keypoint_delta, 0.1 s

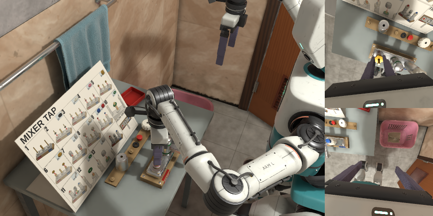R 267 673 1026, 0 100 0, 45 0 89, 128. L 20 841 657, 0 100 0, -6 0 100, 28. Camera 942, 3 69 73, 100 -4 0

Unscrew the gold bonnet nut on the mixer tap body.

R500500500 L500500500493500471506500531
